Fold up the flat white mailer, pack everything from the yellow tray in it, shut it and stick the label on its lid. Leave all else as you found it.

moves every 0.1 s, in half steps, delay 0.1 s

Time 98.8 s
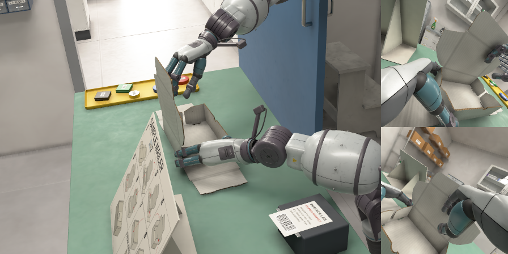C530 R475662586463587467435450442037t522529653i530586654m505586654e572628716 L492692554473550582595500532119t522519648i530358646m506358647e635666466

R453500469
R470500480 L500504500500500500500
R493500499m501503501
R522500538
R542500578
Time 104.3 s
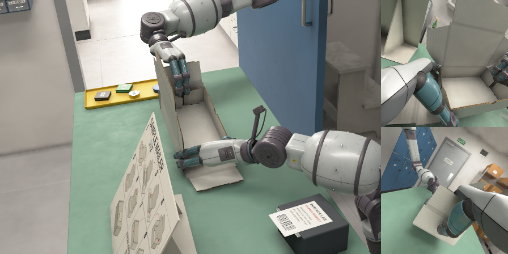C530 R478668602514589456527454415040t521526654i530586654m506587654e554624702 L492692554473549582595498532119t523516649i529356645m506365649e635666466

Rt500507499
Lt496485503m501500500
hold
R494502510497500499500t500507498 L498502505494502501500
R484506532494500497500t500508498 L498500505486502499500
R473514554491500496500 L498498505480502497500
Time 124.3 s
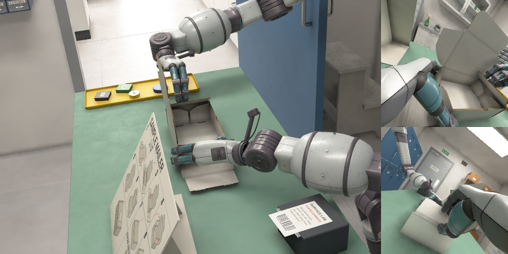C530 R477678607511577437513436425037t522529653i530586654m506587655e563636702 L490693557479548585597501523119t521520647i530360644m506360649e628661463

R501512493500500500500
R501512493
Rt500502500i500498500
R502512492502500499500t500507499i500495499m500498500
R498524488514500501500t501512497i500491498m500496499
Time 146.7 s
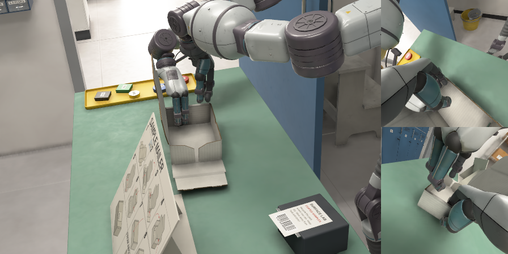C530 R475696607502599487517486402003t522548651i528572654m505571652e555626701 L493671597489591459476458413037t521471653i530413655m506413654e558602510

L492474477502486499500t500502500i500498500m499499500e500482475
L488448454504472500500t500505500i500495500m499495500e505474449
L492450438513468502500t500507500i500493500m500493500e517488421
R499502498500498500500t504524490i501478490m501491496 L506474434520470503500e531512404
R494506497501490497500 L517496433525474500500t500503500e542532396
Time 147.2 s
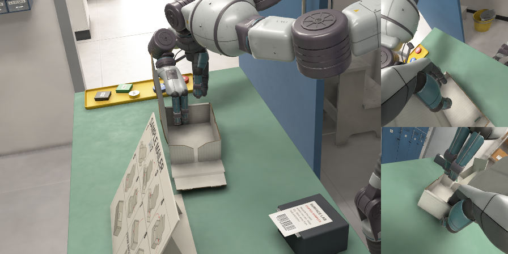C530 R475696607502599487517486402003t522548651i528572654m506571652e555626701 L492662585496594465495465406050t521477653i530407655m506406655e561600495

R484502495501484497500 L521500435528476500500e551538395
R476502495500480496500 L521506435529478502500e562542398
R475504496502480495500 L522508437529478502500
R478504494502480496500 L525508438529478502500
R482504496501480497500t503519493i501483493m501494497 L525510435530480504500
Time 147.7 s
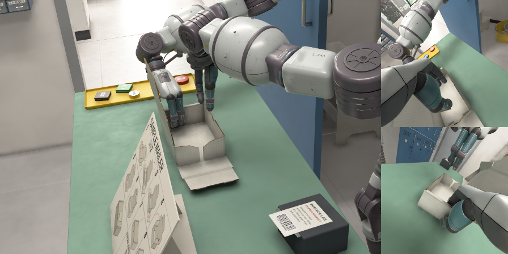C530 R470696606508599488533486407003t522548651i528572654m506571652e547627689 L498662569499600491517491402052t521478653i530406655m506405655e578611468

R489502497501488497500t501506498i501494498m500498499 L526512432530480504500
R496502500t500499500i499500500m500501500 L527514430530480504500e591544421
Ri499501500 L528516424530480504500e599542423
R500496500503500501500m500501500 L532518418531482506500e607544430
R502464492508506509500t500499500i500500499 L531524409531484510500e618546436
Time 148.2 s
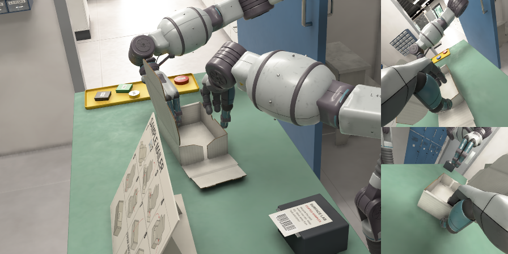C530 R468696605510599489538486409007t522546652i527574654m506573653e544627685 L505665550493598518534519408052t521478653i530406655m506405655e604623447

R506426485513514515500t500498500i500502500m500503500 L532528402529486511500
R522410490514516513500t500491500i501508500m500508500 L534528398529486511500
R536418495512516505500t500485501i501512501m500514501 L534528405527488512500
R536444498508524502500i502510500m500511501 L521522440518492508500
R529470498504532500500i501505500m500505501
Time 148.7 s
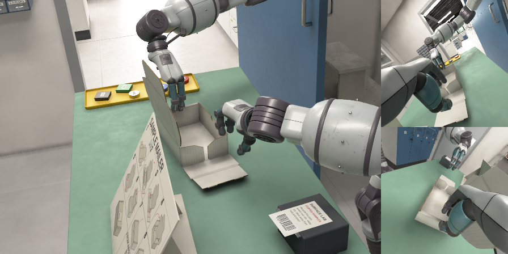C530 R474677603499600501523501403033t521532652i529585654m506586654e548618699 L513671527480590539541544420052t521478653i530406655m506405655e633634436

R524486498501536497500t500497501e525480544
R522492499501536497500
R523494496502536499500
R524494493502536499500
R524494493502536499500
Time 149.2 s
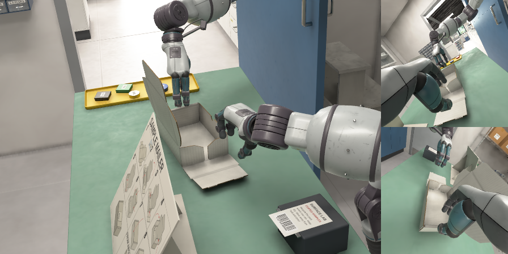C530 R480674602502600504489504401037t521529653i529586654m506587654e554613709 L512671528480590539541544420052t521478653i530406655m506405655e632634436

R523494496503536501500i501500501
R521498497501536502500
R520498498500536500500
R520498495502536499500
R519498494503536498500
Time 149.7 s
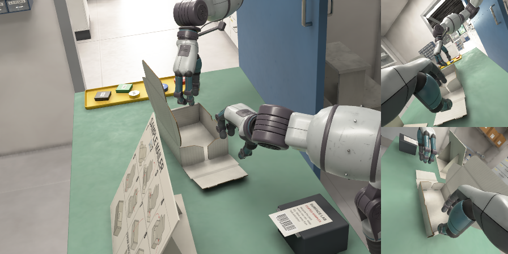C530 R486673601503600505456506410037t521529653i530586655m506587654e559610715 L512671528480590539541544420052t521478653i530406655m506405655e632634436

R518502492503536498500
R517504493503536498500
R517506493503536498500
R517506493502536496500e498504497
R514508492502536496500
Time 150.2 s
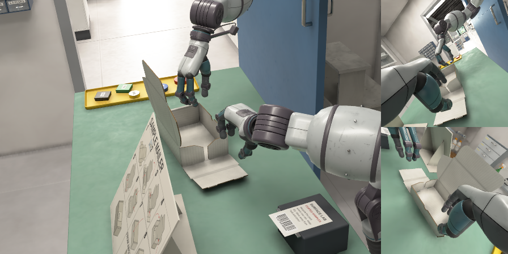C530 R491674600508599506429510431037t521529653i530586655m506587654e560612715 L512671528480590539541544420052t521478653i530406655m506405655e632634436

R513510490505536497500
R513512490504536495500
R513512490504536495500
R512514493504534495500
R512514493504532495500
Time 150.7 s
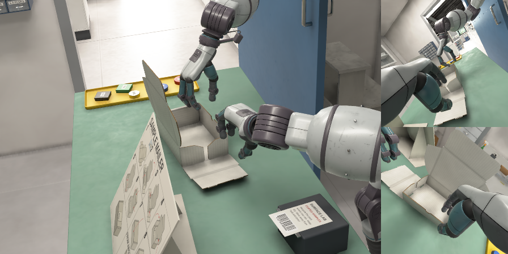C530 R495677597514599506410515459037t521529653i530586655m506587654e558617711 L512671528480590539541544420052t521478653i530406655m506405655e632634436

R508508493503520498500
hold
R500500500502500499500
hold
hold
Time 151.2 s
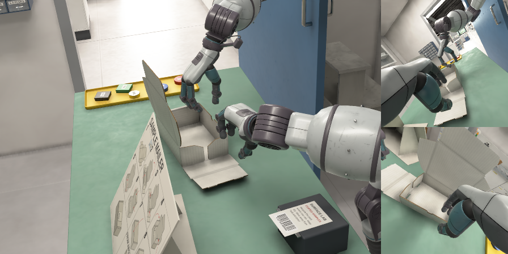C530 R496678597516598506407517467037t521529653i530586655m506587654e557619709 L512671528480590539541544420052t521478653i530406655m506405655e632634436

hold
hold
L500498500
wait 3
R499520498t500504500i500496500m500497501 L504524486505500502500
R495542496500498500500t500504499i500496499m500499500 L510548473509502504500e530530508
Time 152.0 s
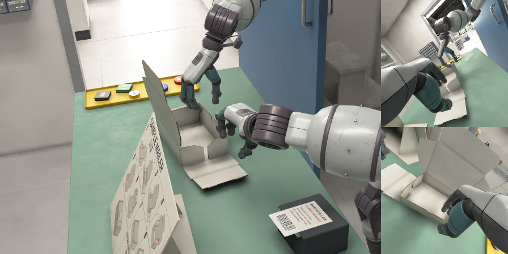C530 R496678597516599506407517467037t521529653i530586655m506587654e557619708 L512671527480590540541544420052t521478653i530406655m506405655e633635437

R495552496500496500500t501515497i499489498m500496499 L512566473512502505500e533540514
R494544497t500502500i500497500m500497500 L506562478511500507500e527540519
R496536498t500501501i500497500m500496500 L503566489509500504500
R497526499t500499501m500496500 L502562499506500503500
R498514501t501507499i500495499m500497499 L501538502
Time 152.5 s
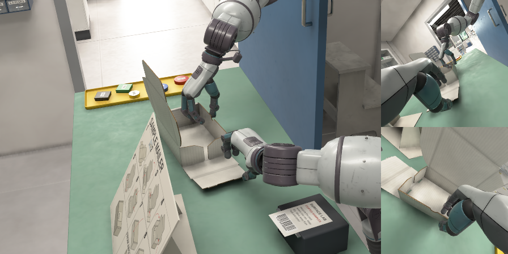C530 R495690595516598506408517466023t521536653i530578654m506581654e558624707 L514688522477584548538554425052t521478653i530406655m506405655e640646442

Rt502520494i500486496m500493498 L501514502
Rt500499501i500501501m500499501
Rt500502500i499500500m500499500
Rt501511496i499493497m500495498
Rt503528489i500481493m500489496
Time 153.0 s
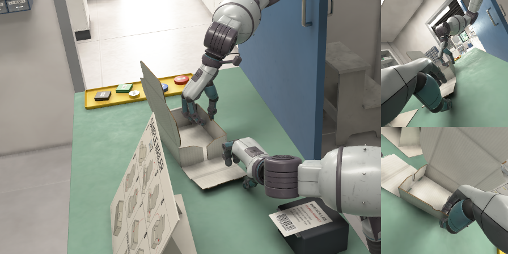C530 R495691596516599506408517466010t522545652i529573653m506577654e558624707 L514691523476584549538554425052t521478653i530406655m506405655e640647443

Rt499492502i501507502m500501501
Rt499492503i500506502
Rt500506498i499497499m501500500
Rt502524491i499484494m500492497
Rt504530487i500480492m500489496
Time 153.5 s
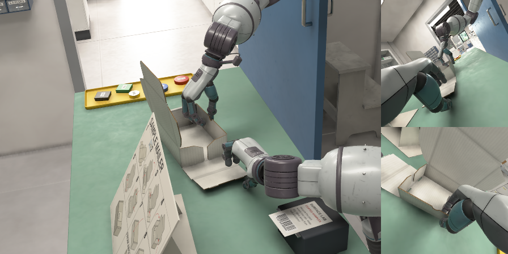C530 R495691596516599506408517466002t522550651i529571653m506574653e558624707 L514691523476584549538554425052t521478653i530406655m506405655e640647443

Rt503524489
Rt503524489i500482493
Rm501492497
Rt503525489i498482493m501491497
Rt503526488i498481492
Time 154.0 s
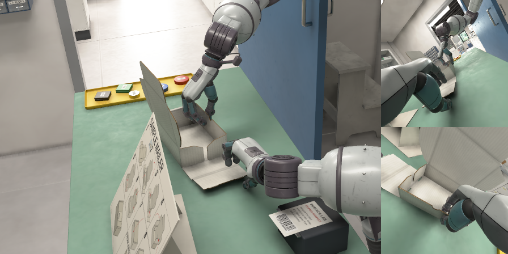C530 R495691596516599506408517466000t523552650i531569653m506571653e559624707 L514691523476584549538554425052t521478653i530406655m506405655e640647443

hold
hold
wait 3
R494490497504500491500
R486478496508500482500 L499500503
R483470494510500476500 L497500506500498500500
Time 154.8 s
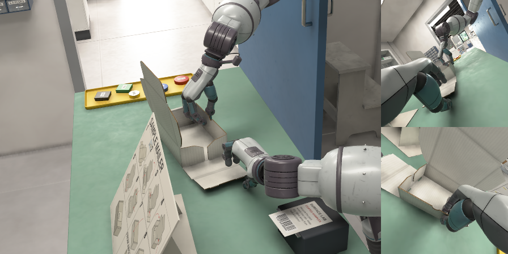C530 R494689595520598508408521466000t522552651i530569653m507571653e556623704 L514691523476584549538554425052t521478653i530406655m506405655e640647443

R483472494510500476500 L495500512
R483472491510500476500 L497500515500496500500
R485472494509500479500e463488463 L497500520
R491482496 L492500527500498500500
R497494499502500496500 L486500536
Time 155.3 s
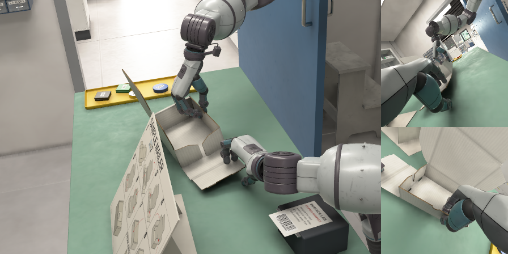C530 R491682594538591515415541468000t522552651i530569653m507571653e547621696 L513691527475584548540554426052t521478653i530406655m506405655e639648444

R500500500 L484498541e477502513
R500502500 L485496538t500499500i500502500m500502500e477500513
R504510502498500505500 L484480525504502502500t501496500m500501500e481500511
R509518504495500512500 L484464512508506502500t501490499i500505499m500503499e482502508
R512522505493500516500 L475448505509506504500t502480496i500511498m500506498e476498507
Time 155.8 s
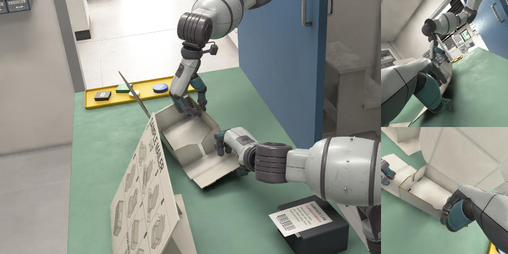C530 R491683594536592515414539468000t522552651i530569653m507571653e549622697 L509688536475583550538556427048t521476653i530408655m506407654e633648447

R513520506493500516500 L466442510507504505500t501479495i499513497m500507498
R513522506493500516500 L460440518504508502500t502477493i499514496m500507498
R512524505493500516500 L458444531497514499500t501482494i500510497m500505499
R512524505494500515500 L457452543491510496500t498517504i501491503m500499502
R510522506496500514500 L459460549488504495500t497527507e432458511
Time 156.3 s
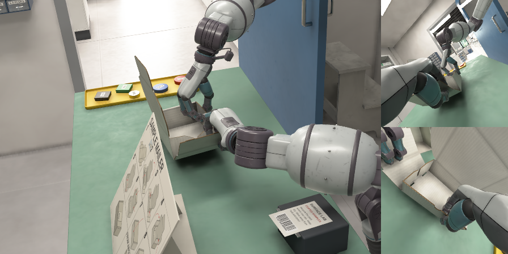C530 R494688595521597508409523466000t522551651i530569653m507569653e556623705 L500673541478581554531558425007t524449647i530426650m506416652e619644451

R509514504498498508500 L462470551488500495500t497528506i500490503e437460510
L468474553488500495500t499515502
R502504499 L474486552488500495500t499506500
L477490545491498496500t500499500
L487496526495498498500t500495500
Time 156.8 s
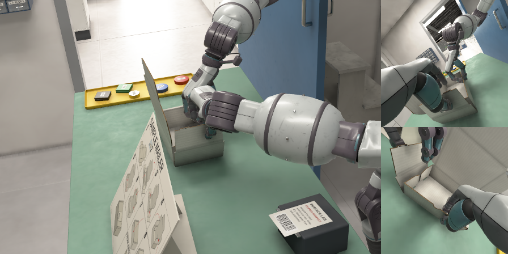C530 R495691596516598507408517465000t523551651i530570653m507568652e558623707 L491667554482588545533548419049t521483654i530413654m506413654e604635455

Lt500493499
Lt500492499
Lt500492499
Lt500493499
R500502500 Lt501493499
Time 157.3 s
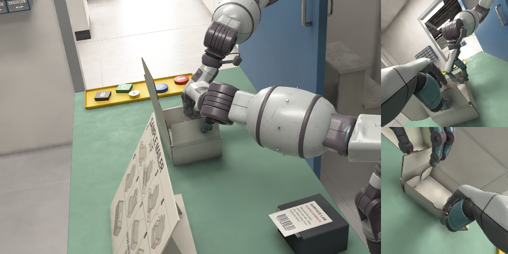C530 R495691596516598507408517465000t523551651i530570653m507568652e558623707 L490667556483588543534547418041t521475654i530413654m506413654e603635456

hold
Lt501496500
Lt500497500
L506504474505500502500
Rt502528487m500496498 L515512437512500505500t500498500
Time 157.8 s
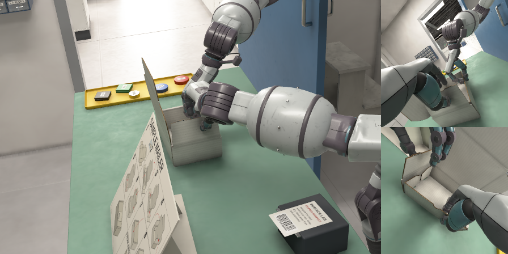C530 R495691596516598507408517465000t523551651i530570653m507568652e558623707 L490666556482588544534547419036t521470653i530413654m506413654e605636455

L521520412516500507500t500499500e563534478
R501500497500500500500 L525522410517500506500e562530479
L528520411515500506500t500501500e558524481
L530520414511500503500t500502500e555518480
L532516418e548506475
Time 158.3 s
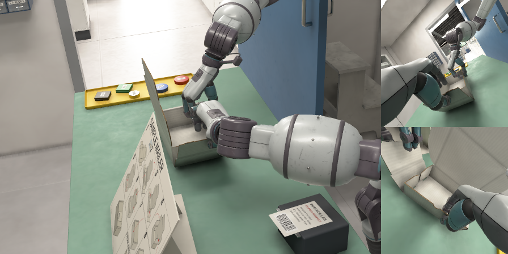C530 R495691595516599507408517466000t523552651i530570653m507568652e558623707 L496671533477580555531559426035t521469653i530413654m506413654e621643449

L533512417e543496471
L532508415497502499500e540488468
L531506416496502498500e535484469
L522506442496500498500e525488479
L510502476e511494491
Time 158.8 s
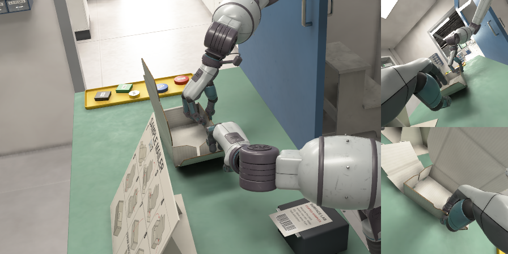C530 R495691596516599507408517465000t523552651i530570653m507569652e558623707 L505673511478581555531559425037t521471653i530413654m506413654e632641441

Le500496500
R499504503
hold
Ri499480491
L496508500500502500500
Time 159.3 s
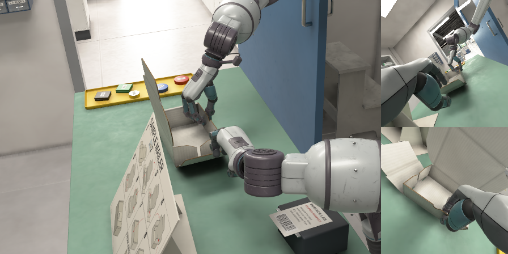C530 R495691596516599507408517465000t523552651i529570653m507569652e558623707 L506673510478581554531559425037t521471653i530413654m506413654e632640441

L480528505500506500500
L465546508499510498500
L457554509497512499500
L459550512498510501500
L466542526503508501500e449510540
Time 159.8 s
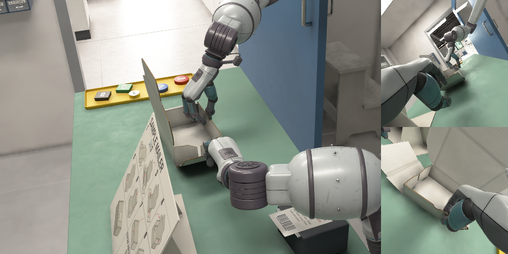C530 R495691596516599507408517465000t521552651i526570653m507569652e558623707 L498683511482581556525558423037t521471653i530413654m506413654e619644451

L473528538505504502500e461512536
L477500541511502503500e477514529
L481476540514500504500e486512524
L479464544509500504500e487506517
L477458550506500503500e484500516
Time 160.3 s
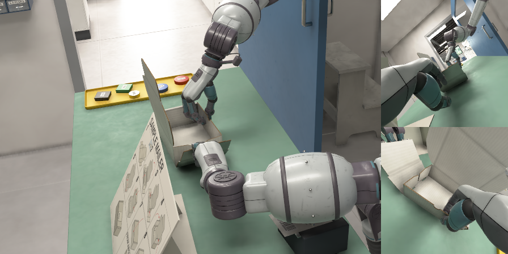C530 R495691596516599506408517465000t521552651i526570653m507569652e558623707 L492684522483575563521566428037t521471653i530413654m506413654e612647459

L480462557508498502500e484506521
L482466558511498503500e486508524
Ri503479491m500495499 L486478549e486508520
L487484542m499500501e486504515
L489488538e486502512
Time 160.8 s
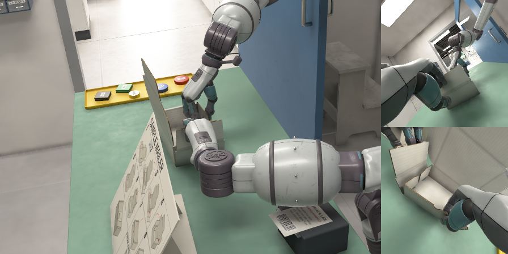C530 R494691596516599506408517465000t522552651i530570653m506569653e558623707 L487675536481571568520570432037t521471653i530413654m506413654e608648464

L488488544e484500516
L482496558m500499500e478504526
L480504566497500499500e474504531
L484520557489500497500e475496521
L489524541485500497500e478488510
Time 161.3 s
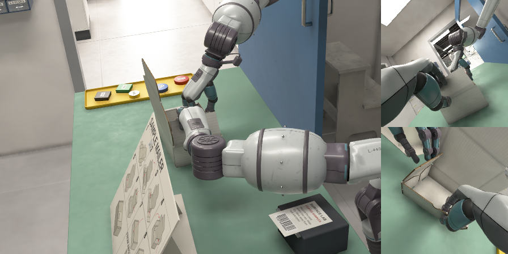C530 R495691596516599507408517466000t524551651i532570653m506569653e558623707 L483675550481572567521569431036t521471653i530415654m505414654e602648470

L495518519m501499500
hold
L501508502499500498500
hold
Lt501501500
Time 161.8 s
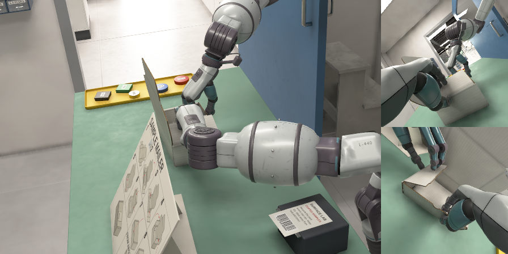C530 R495691596516599507408517466000t524551651i532570653m506569653e558623707 L482677553482577562522564427037t521470653i530413654m506412654e600647470

L498508504496500500500
L493520508482502496500
L492526509472502491500t501498500i500501500
L492520509469502490500t500494499i500503499m500502499
L495516507472500491500
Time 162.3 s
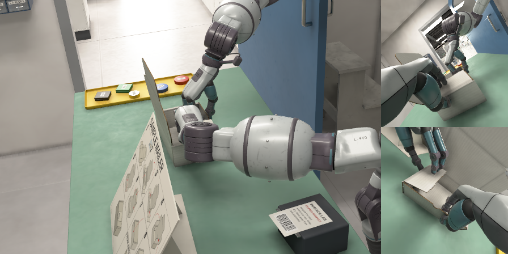C530 R495691596516599507408517466000t524551651i532570653m506569653e558623707 L481681554486585550523552418039t522472653i530414654m506411654e595640469

L495510507475500493500i500502500
L498512508475500493500
L496512509473500492500e469456497
L497512511473500492500e466456501
L497514511474500491500e468462509
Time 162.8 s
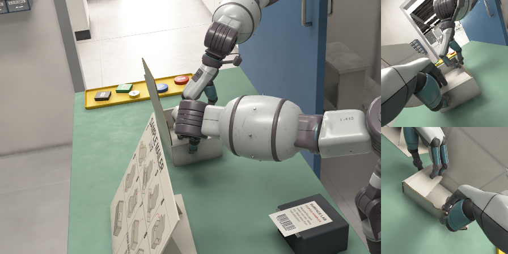C530 R495691596516599507408517466000t524551651i532570653m506569653e558623707 L480684555492596528526529408034t521470652i530416654m506413653e588630468

L499520510474502491500t501496500e468466513
L498522508473502492500m500500501e467466519
L497526506475500493500e471472521
L495534503479500496500
L496544498486500496500t500494499i500501500
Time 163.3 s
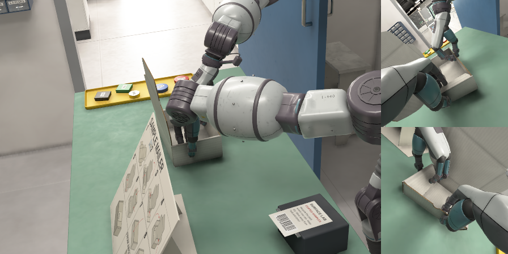C530 R495691596516599507408517466000t524551651i532570653m506569653e558623707 L480689556499600505527505404035t522470653i530416654m506413654e580622473

Rt500527487 L498530497492500498500t500492499i500503500m500503500
L501512493t500491498i500504499m500503499
L501502493t501492499i500505499m500503499
L502504495t501491498i500506498m500503499
L500502496i500507499
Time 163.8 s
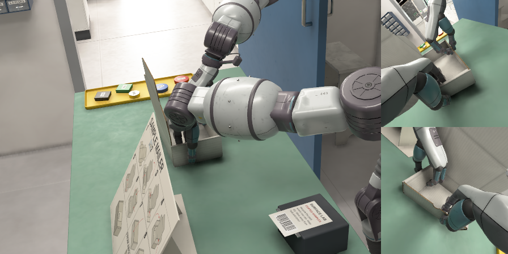C530 R495691596516599507408517466000t524551651i532570653m506568653e558623707 L480695554500600500527500404028t522465652i530418654m506416654e579623474

L500504496503500501500t500492499i500507499m500503500
L502502495507500501500t500492498i500507498
L503500494511500503500t500490498i500509498m500504499
L503500494514500504500t501489498i500510498m500505499
L502500495514500504500t501489498i499510498
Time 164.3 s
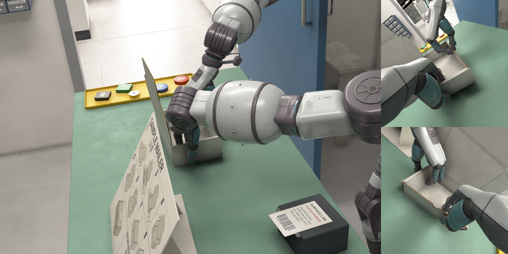C530 R495691596516599507408517466000t524551651i532570653m506569653e558623707 L480695553498600506527506404022t522462652i530420654m506419654e583626472

L502500495514500504500t501487497i499511497m500505499
L501500493514500504500t501485496i499512496m500506498
L501498493514500504500t501485496i500513496
L500498496513500502500t501485496i500514496m500507498
L501500497t501484495i500515495
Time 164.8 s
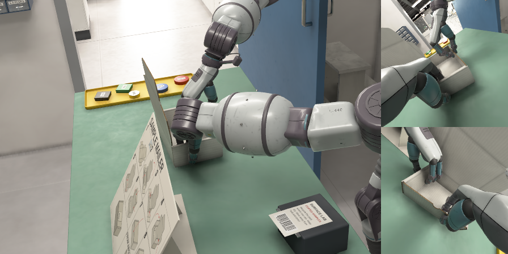C530 R494691596516599506408517466000t524551651i532570653m506569653e558623707 L481694552495598518526519405020t522460652i530420654m506420654e587631470

L499500498503500501500
Lt501482494i500516495m500507497
hold
Lt501481494m500506498
Ri497478490 Lt501481494i499514495
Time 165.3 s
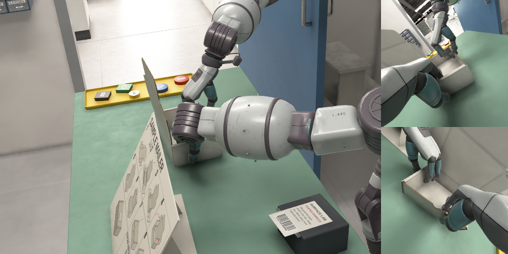C530 R494691596516599507408517466000t524551651i532570653m506569653e558623707 L480694552495598520526521406013t523458652i530425653m506424653e587631470

Lt501480493i499514495m500506498
Lt501479493i499515495m500506498
L499500503497500499500t501478492i500515494m500506498
L498502505489500497500
L499504510482500496500t501489497i500506498m500502500e475470505
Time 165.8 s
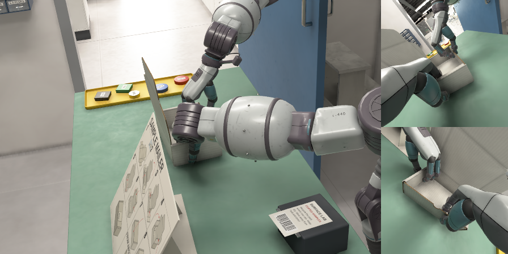C530 R494691596516599507408517466000t523551651i531570653m506569653e558623707 L480694552496598518527519405004t521454651i530430652m506428652e586630470

L498504513479500496500t500501500i499499500m500499500
L499502510485500494500t500506502i500493503m500495503
L500502504496500498500t500506502i500492503
L501502497504500500500t500502501m500500502
L502498495508500502500t501488497i500506498m500504499
